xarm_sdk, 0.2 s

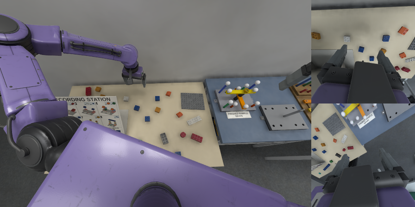R 455 -342 438, 0 0 -100, 0 -100 0, 94. L 454 271 179, 0 0 -100, 17 -99 0, 94. Base. Head 20 64. Camera 108 21 757, 41 15 -90, 34 -94 0
right.set_servo_cartesian([455.3, -342.2, 438.3, 180.0, 0.0, 0.0])
right.set_gripper_position(850)
left.set_servo_cartesian([454.0, 271.0, 178.7, 179.9, 0.1, 9.8])
left.set_gripper_position(850)
base.move(0.0, 0.0, 0.0)
head.move(20.1, 64.3)

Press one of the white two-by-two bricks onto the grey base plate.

right.set_servo_cartesian([455.3, -342.4, 438.4, 180.0, 0.0, 0.0])
left.set_servo_cartesian([452.7, 273.3, 175.6, 179.9, 0.1, 10.0])
base.move(-0.1, 0.0, 0.0)
head.move(20.0, 64.3)
